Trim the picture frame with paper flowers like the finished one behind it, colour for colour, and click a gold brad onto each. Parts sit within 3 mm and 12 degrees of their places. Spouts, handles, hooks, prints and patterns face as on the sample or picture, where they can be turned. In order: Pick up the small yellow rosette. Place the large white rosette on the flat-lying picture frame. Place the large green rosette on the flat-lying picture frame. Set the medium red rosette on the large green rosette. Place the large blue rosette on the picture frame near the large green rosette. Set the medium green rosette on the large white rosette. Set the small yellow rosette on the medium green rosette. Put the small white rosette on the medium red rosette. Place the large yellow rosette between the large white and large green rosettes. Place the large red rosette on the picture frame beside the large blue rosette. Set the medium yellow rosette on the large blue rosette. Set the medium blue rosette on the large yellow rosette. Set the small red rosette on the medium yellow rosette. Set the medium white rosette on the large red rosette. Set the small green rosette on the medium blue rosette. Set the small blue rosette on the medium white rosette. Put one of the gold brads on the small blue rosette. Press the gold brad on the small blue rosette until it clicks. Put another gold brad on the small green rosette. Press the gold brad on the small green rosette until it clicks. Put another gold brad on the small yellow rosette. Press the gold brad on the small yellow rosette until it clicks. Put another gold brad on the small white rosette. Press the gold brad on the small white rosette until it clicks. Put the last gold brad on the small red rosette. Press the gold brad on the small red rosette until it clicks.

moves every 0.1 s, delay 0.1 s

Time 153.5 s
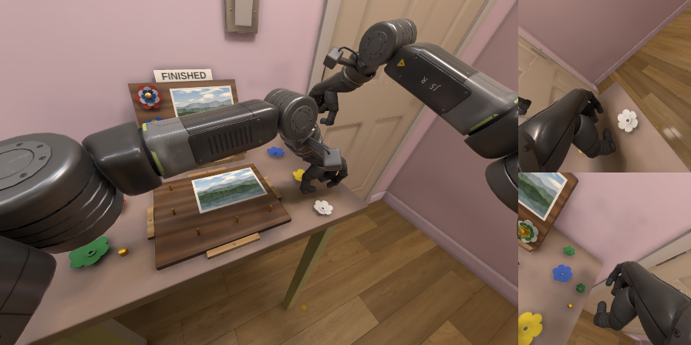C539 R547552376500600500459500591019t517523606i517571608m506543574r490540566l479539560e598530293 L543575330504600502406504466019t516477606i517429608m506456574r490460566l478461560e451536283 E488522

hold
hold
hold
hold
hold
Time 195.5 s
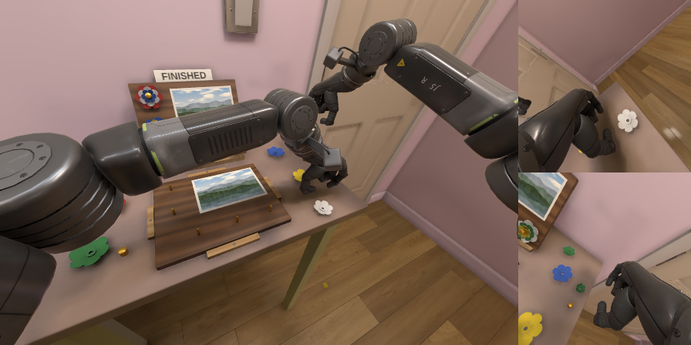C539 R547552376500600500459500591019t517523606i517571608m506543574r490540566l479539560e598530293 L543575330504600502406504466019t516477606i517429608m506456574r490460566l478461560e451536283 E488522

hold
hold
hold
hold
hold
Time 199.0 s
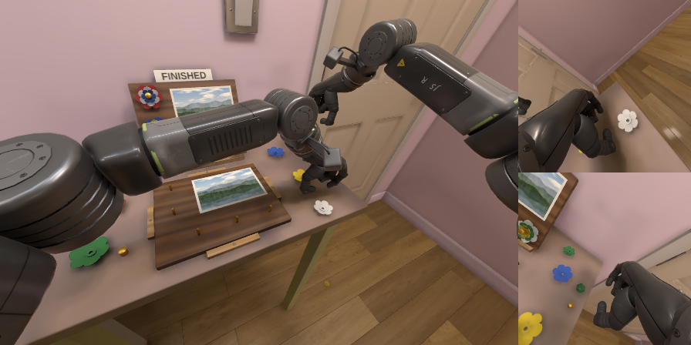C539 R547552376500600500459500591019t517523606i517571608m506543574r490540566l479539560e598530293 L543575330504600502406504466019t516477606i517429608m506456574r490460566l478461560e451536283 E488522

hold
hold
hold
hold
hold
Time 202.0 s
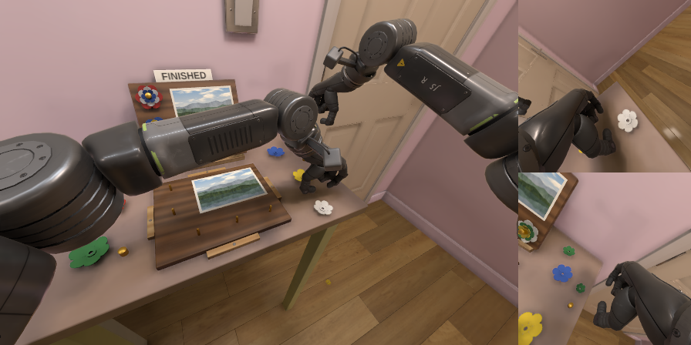C539 R547552376500600500459500591019t517523606i517571608m506543574r490540566l479539560e598530293 L543575330504600502406504466019t516477606i517429608m506456574r490460566l478461560e451536283 E488522

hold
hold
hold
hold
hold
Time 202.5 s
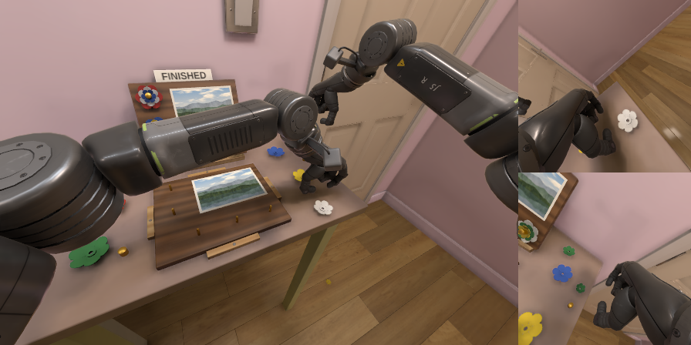C539 R547552376500600500459500591019t517523606i517571608m506543574r490540566l479539560e598530293 L543575330504600502406504466019t516477606i517429608m506456574r490460566l478461560e451536283 E488522

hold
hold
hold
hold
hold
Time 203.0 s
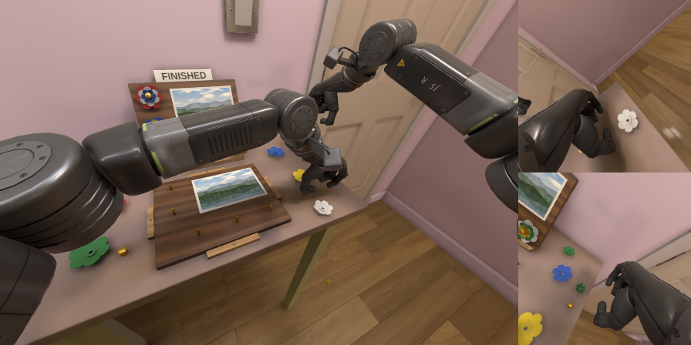C539 R547552376500600500459500591019t517523606i517571608m506543574r490540566l479539560e598530293 L543575330504600502406504466019t516477606i517429608m506456574r490460566l478461560e451536283 E488522

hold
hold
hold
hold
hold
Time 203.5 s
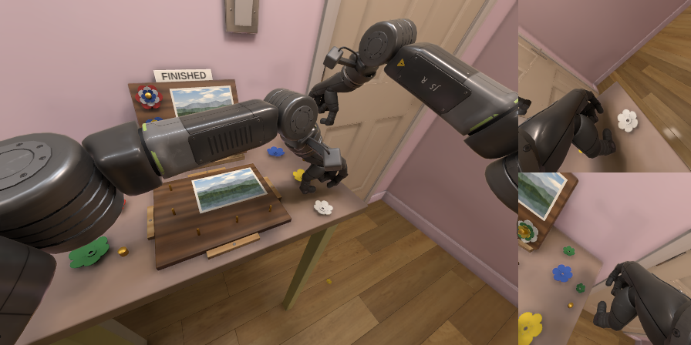C539 R547552376500600500459500591019t517523606i517571608m506543574r490540566l479539560e598530293 L543575330504600502406504466019t516477606i517429608m506456574r490460566l478461560e451536283 E488522

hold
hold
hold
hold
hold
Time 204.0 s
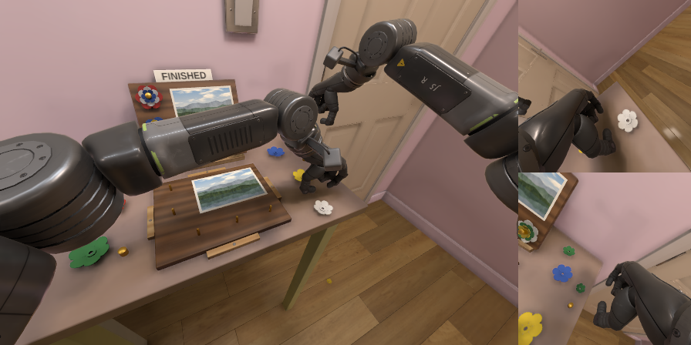C539 R547552376500600500459500591019t517523606i517571608m506543574r490540566l479539560e598530293 L543575330504600502406504466019t516477606i517429608m506456574r490460566l478461560e451536283 E488522

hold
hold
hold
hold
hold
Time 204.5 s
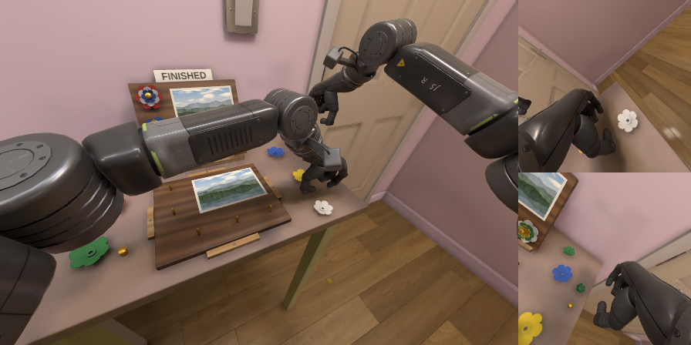C539 R547552376500600500459500591019t517523606i517571608m506543574r490540566l479539560e598530293 L543575330504600502406504466019t516477606i517429608m506456574r490460566l478461560e451536283 E488522

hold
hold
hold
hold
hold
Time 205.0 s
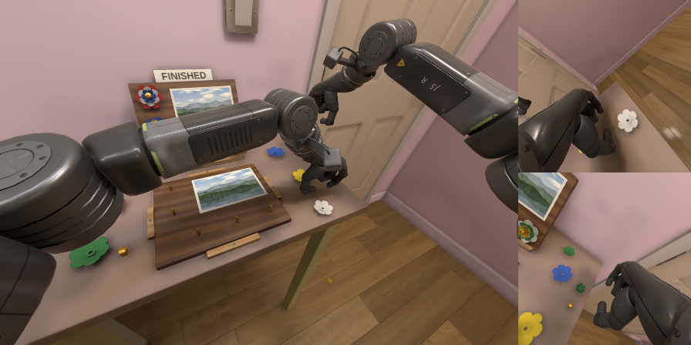C539 R547552376500600500459500591019t517523606i517571608m506543574r490540566l479539560e598530293 L543575330504600502406504466019t516477606i517429608m506456574r490460566l478461560e451536283 E488522

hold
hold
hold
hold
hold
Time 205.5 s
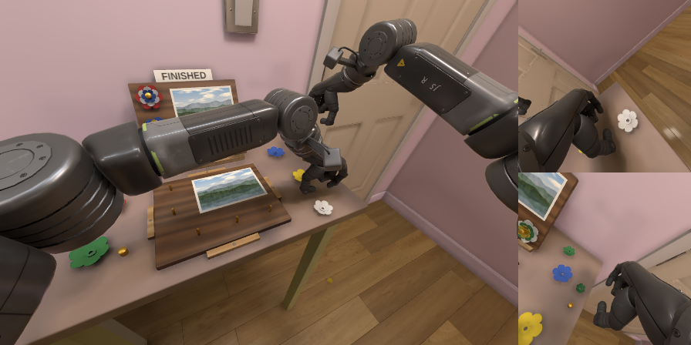C539 R547552376500600500459500591019t517523606i517571608m506543574r490540566l479539560e598530293 L543575330504600502406504466019t516477606i517429608m506456574r490460566l478461560e451536283 E488522

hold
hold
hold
L499495498
L499491498500499500500
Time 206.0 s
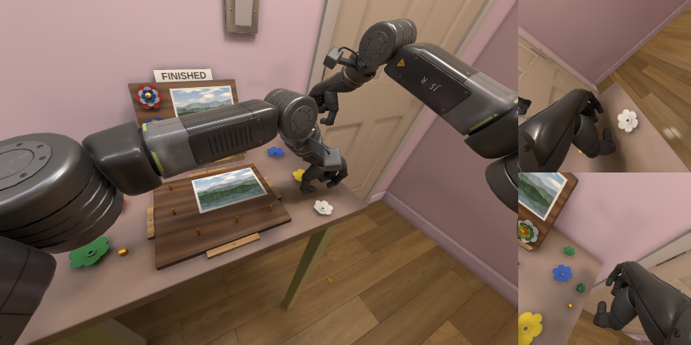C539 R547552376500600500459500591019t517523606i517571608m506543574r490540566l479539560e598530293 L543575330504600502406504466019t516477606i517429608m506456574r490460566l478461560e451536283 E488522

L498487498500496500500
L497486498500492500500
L496487498500488500500
L496488497500484500500
L495488497500482500500
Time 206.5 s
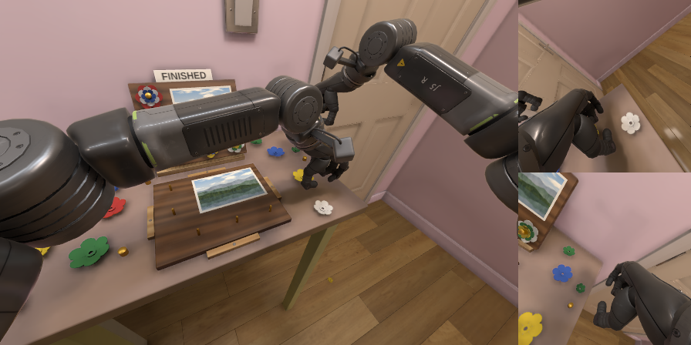C539 R547552376500600500459500591019t517523606i517571608m506543574r490540566l479539560e598530293 L542569329503600502412504453019t516477606i517429608m506456574r490460566l478461560e450530281 E488522

L495489497500481500500e499479493
L495490497499481500500e501479492
L495490496499481500500
L494491496500481500500e504485494
L495491496500481500500e503492496
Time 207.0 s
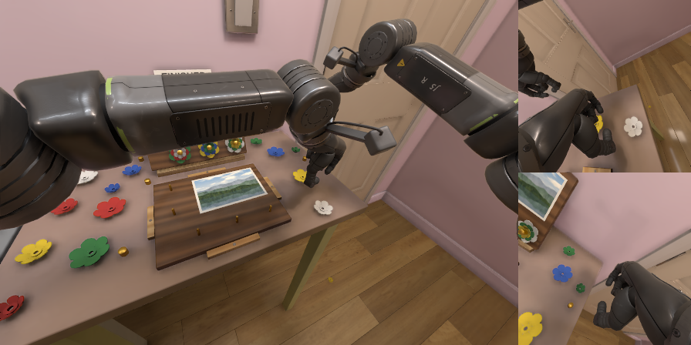C539 R547552376500600500459500591019t517523606i517571608m506543574r490540566l479539560e598531293 L540565328503600502432503427019t516477606i517429608m506456574r490460566l478461560e450519277 E488522

L495492497500481500500
L495491497499482500500
L495492496499482501500e508494496
L495491497500481500500e511496498
L495492497500481500500e511497498
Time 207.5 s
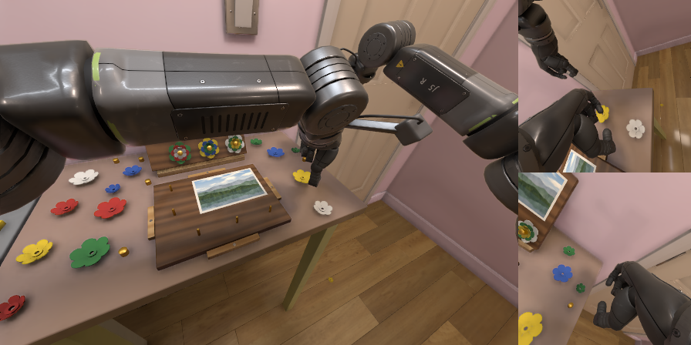C539 R547553377500600500459500591019t517523606i517571608m506543574r490540566l479539560e598531293 L538561327502600502460502408019t516477606i517429608m506456574r490460566l478461560e452515275 E488522

L495491496500481500500e514493496
L495492496499481500500e514491494
L494492497499481501500
L494492497500481501500
L494493497500481500500e515498497
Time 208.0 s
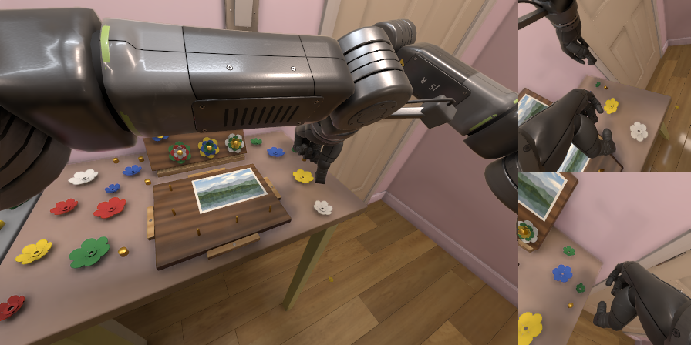C539 R547552376500600500459500591019t517523606i517571608m506543574r490540566l479539560e598531293 L535557326501600501493501400019t516477606i517429608m506456574r490460566l478461560e459511272 E488522

L495493497500482500500e514504500
L496494497499487500500e511505501
Le507503501
hold
hold
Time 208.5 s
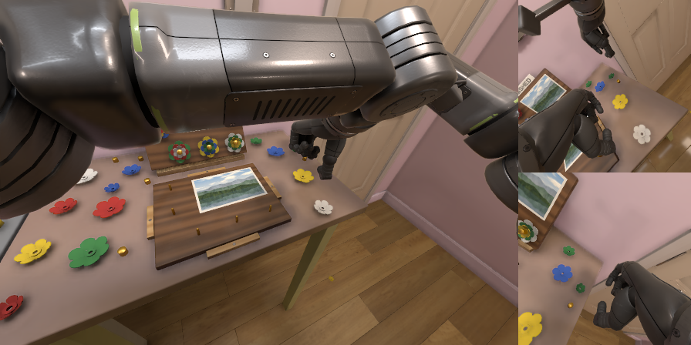C539 R547552376500600500459500591019t517523606i517571608m506543574r490540566l479539560e598530293 L534555325501600501515501401019t516477606i517429608m506456574r490460566l478461560e462511272 E488522

R499499499
hold
hold
hold
hold
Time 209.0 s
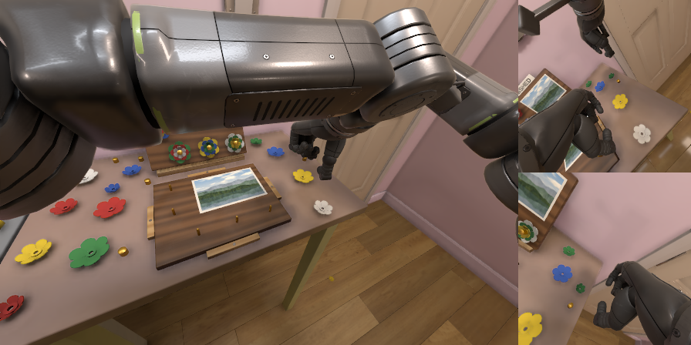C539 R547553376500600500459500591019t517523606i517571608m506543574r490540566l479539560e598530293 L534555325501600501515500401019t516477606i517429608m506456574r490460566l478461560e462511272 E488522

Le501510506
Le500521512
Le501528515
Le503531515
Le506528511
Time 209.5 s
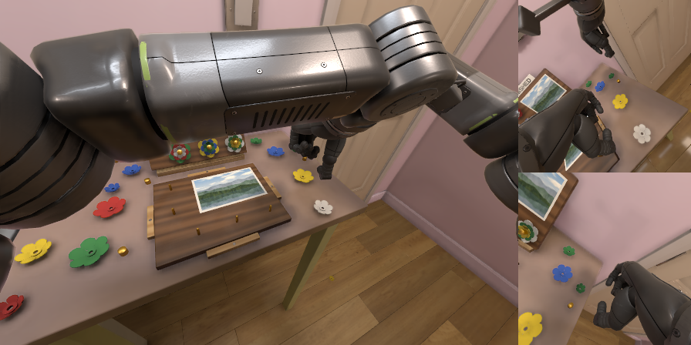C539 R547552377500600500459500591019t517523606i517571608m506543574r490540566l479539560e598530293 L534555326501600500515500401019t516477606i517429608m506456574r490460566l478461560e462520277 E488522

Re499502501 L499498498501496500500e508516505
L498496498501492501500e510504500
L498496498500492500500e510499499
L498497499500495500500
hold
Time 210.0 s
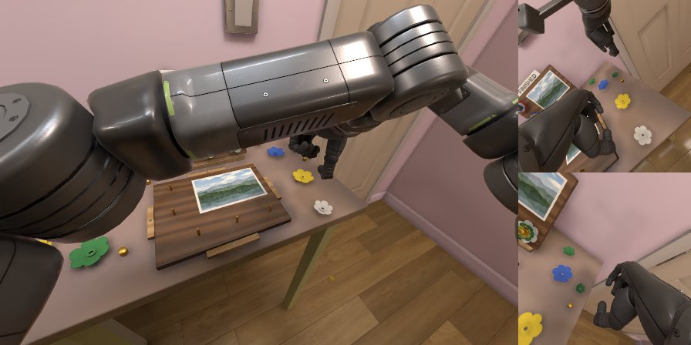C539 R547552376500600500459500591019t517523606i517571608m506543574r490540566l479539560e598531293 L533554325500600501524501403019t516477606i517429608m506456574r490460566l478461560e465523277 E488522

hold
hold
hold
hold
hold
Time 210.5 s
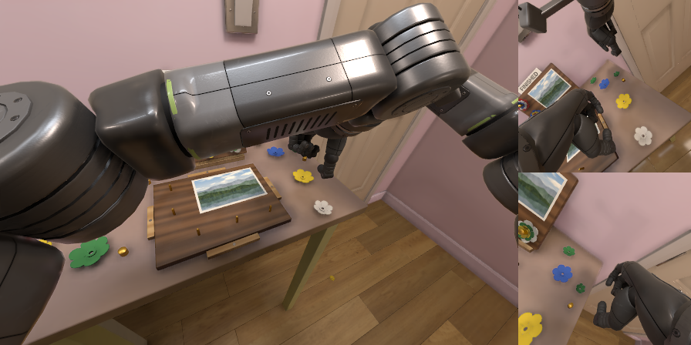C539 R547552376500600500459500591019t517523606i517571608m506543574r490540566l479539560e598531293 L533554325500600501524501403019t516477606i517429608m506456574r490460566l478461560e465523277 E488522

hold
hold
hold
hold
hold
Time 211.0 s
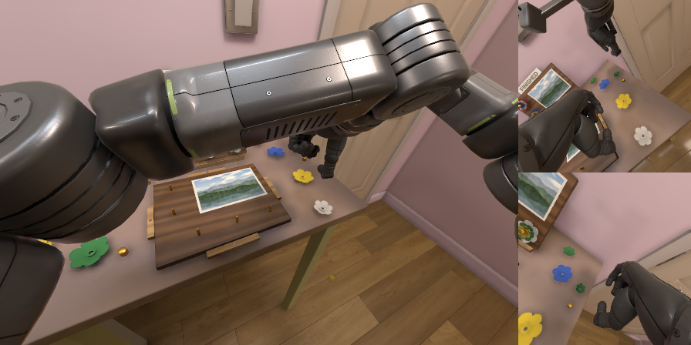C539 R547552376500600500459500591019t517523606i517571608m506543574r490540566l479539560e598531293 L533554325500600501524501403019t516477606i517429608m506456574r490460566l478461560e465523277 E488522

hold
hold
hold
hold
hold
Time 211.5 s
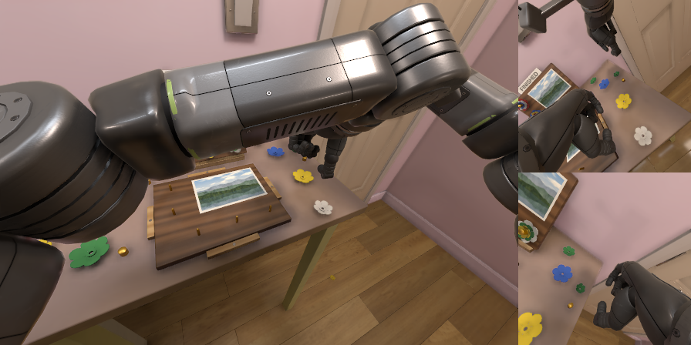C539 R547552376500600500459500591019t517523606i517571608m506543574r490540566l479539560e598531293 L533554325500600501524501403019t516477606i517429608m506456574r490460566l478461560e465523277 E488522

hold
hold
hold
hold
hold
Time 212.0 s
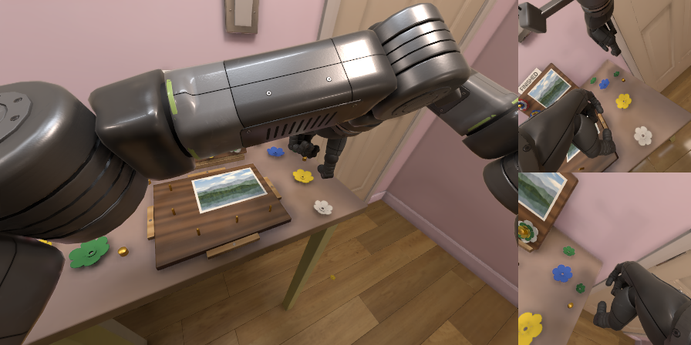C539 R547552376500600500459500591019t517523606i517571608m506543574r490540566l479539560e598531293 L533554326500600501524501403019t516477606i517429608m506456574r490460566l478461560e465523277 E488522

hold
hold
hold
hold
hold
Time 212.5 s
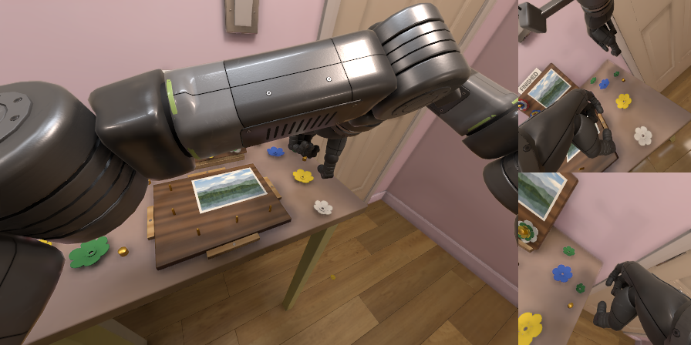C539 R547552376500600500459500591019t517523606i517571608m506543574r490540566l479539560e598531293 L533554326500600501524501403019t516477606i517429608m506456574r490460566l478461560e465523277 E488522

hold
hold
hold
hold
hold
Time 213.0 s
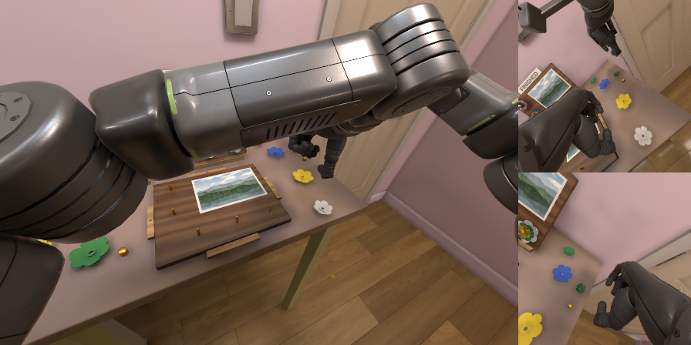C539 R547552376500600500459500591019t517523606i517571608m506543574r490540566l479539560e598531293 L533554326500600501524501403019t516477606i517429608m506456574r490460566l478461560e465523277 E488522

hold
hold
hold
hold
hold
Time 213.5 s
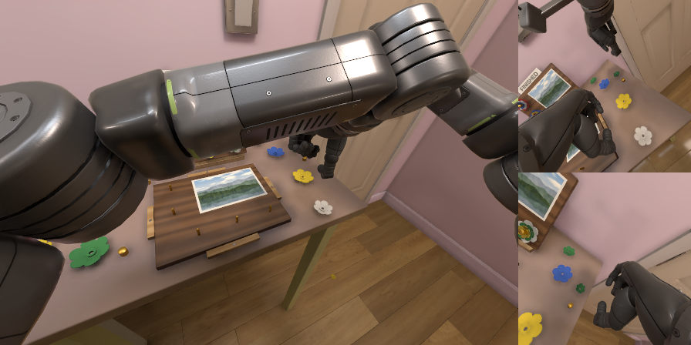C539 R547552376500600500459500591019t517523606i517571608m506543574r490540566l479539560e598531293 L533554325500600501524501403019t516477606i517429608m506456574r490460566l478461560e465523277 E488522

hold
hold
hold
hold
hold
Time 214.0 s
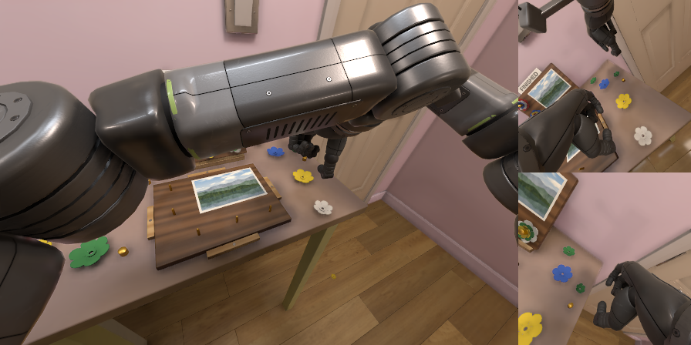C539 R547552376500600500459500591019t517523606i517571608m506543574r490540566l479539560e598531293 L533554325500600501524501403019t516477606i517429608m506456574r490460566l478461560e465523277 E488522

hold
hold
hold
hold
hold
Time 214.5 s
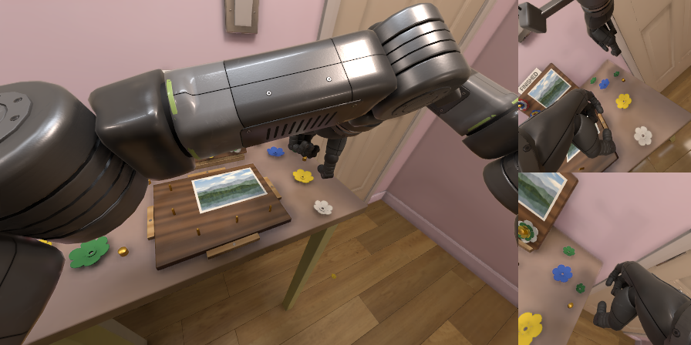C539 R547552376500600500459500591019t517523606i517571608m506543574r490540566l479539560e598531293 L533554325500600501524501403019t516477606i517429608m506456574r490460566l478461560e465523277 E488522

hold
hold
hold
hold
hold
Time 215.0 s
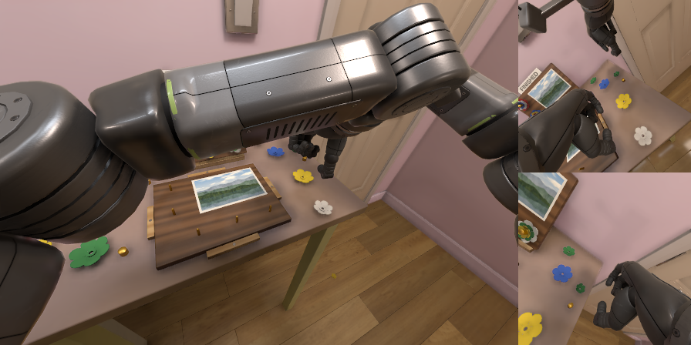C539 R547552376500600500459500591019t517523606i517571608m506543574r490540566l479539560e598531293 L533554325500600501524501403019t516477606i517429608m506456574r490460566l478461560e465523277 E488522

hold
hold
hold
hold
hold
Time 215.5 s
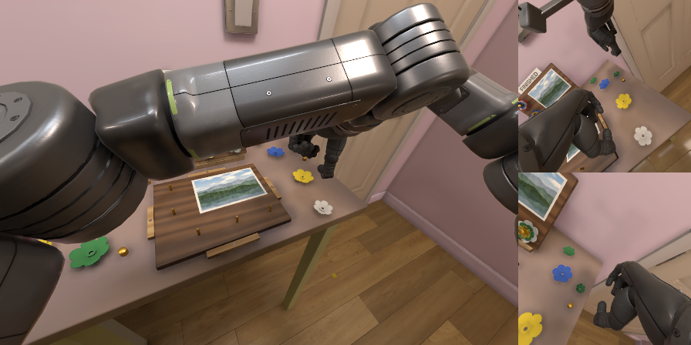C539 R547552376500600500459500591019t517523606i517571608m506543574r490540566l479539560e598531293 L533554325500600501524501403019t516477606i517429608m506456574r490460566l478461560e465523277 E488522

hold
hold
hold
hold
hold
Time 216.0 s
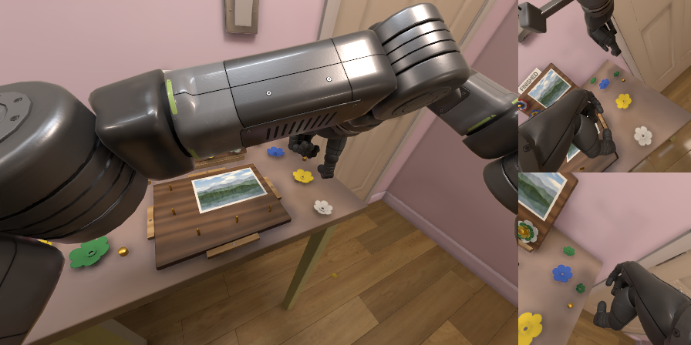C539 R547552376500600500459500591019t517523606i517571608m506543574r490540566l479539560e598531293 L533554325500600501524501403019t516477606i517429608m506456574r490460566l478461560e465523277 E488522

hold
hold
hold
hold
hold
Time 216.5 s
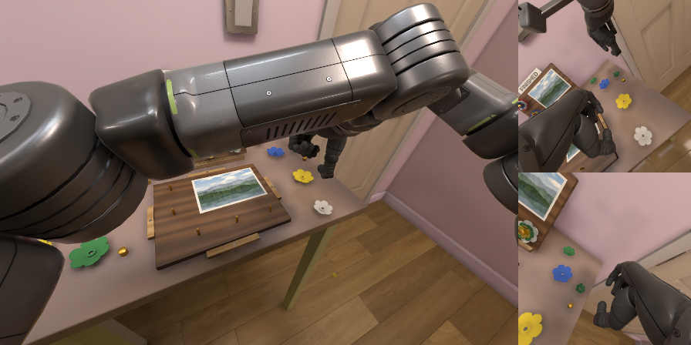C539 R547552376500600500459500591019t517523606i517571608m506543574r490540566l479539560e598531293 L533554325500600501524501403019t516477606i517429608m506456574r490460566l478461560e465523277 E488522

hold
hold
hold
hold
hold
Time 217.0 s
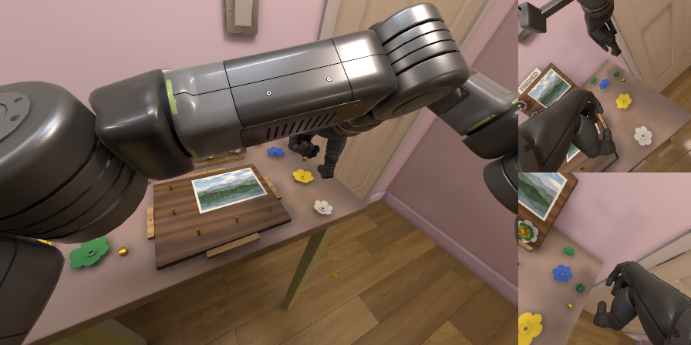C539 R547552376500600500459500591019t517523606i517571608m506543574r490540566l479539560e598531293 L533554325500600501524501403019t516477606i517429608m506456574r490460566l478461560e465523277 E488522

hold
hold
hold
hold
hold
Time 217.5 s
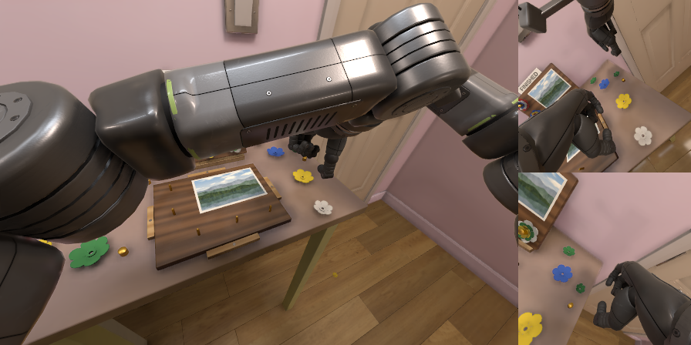C539 R547552376500600500459500591019t517523606i517571608m506543574r490540566l479539560e598531293 L533554325500600501524501403019t516477606i517429608m506456574r490460566l478461560e465523277 E488522

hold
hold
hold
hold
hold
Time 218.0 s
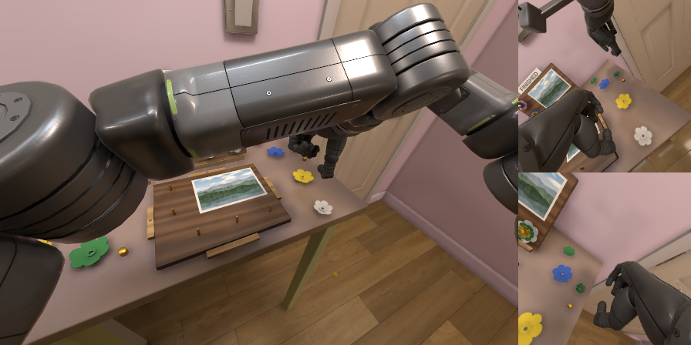C539 R547552376500600500459500591019t517523606i517571608m506543574r490540566l479539560e598531293 L533554325500600501524501403019t516477606i517429608m506456574r490460566l478461560e465523277 E488522

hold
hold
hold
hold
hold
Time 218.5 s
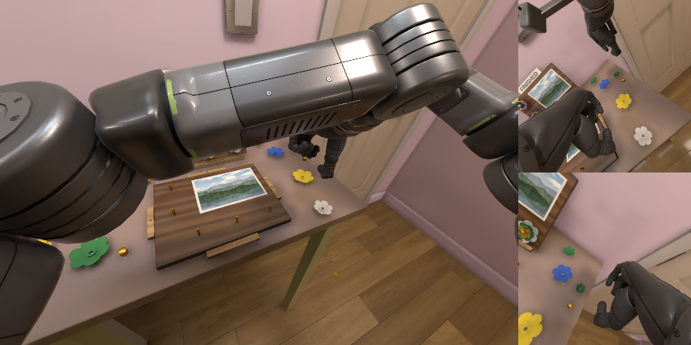C539 R547552376500600500459500591019t517523606i517571608m506543574r490540566l479539560e598531293 L533554325500600501524501403019t516477606i517429608m506456574r490460566l478461560e465523277 E488522

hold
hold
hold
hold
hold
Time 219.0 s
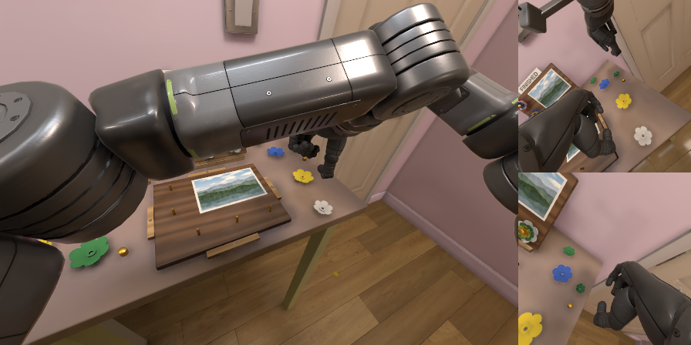C539 R547552376500600500459500591019t517523606i517571608m506543574r490540566l479539560e598531293 L533554325500600501524501403019t516477606i517429608m506456574r490460566l478461560e465523277 E488522

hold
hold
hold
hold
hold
